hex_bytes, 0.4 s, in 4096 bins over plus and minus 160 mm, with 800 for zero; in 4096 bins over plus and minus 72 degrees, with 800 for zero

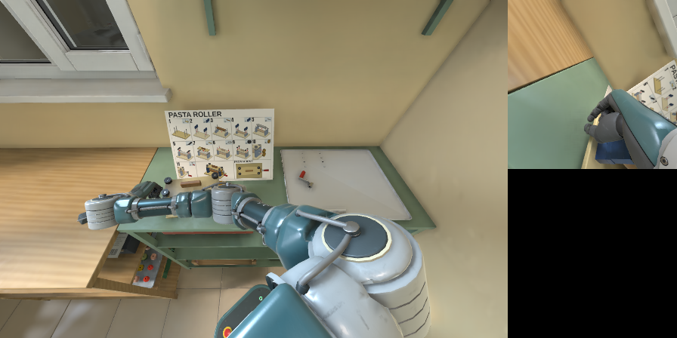R -376 584 329, 24 95 18, -23 -13 97, 0, tips 15 37 125, 16 57 126, 6 43 74, -10 40 66, -21 39 59. Base. Head -39 50. Camera 619, 0 77 64, 100 0 0

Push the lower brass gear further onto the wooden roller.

79E7A9832800800800FFF800800800800800800800800800800800800800800800800800800800800
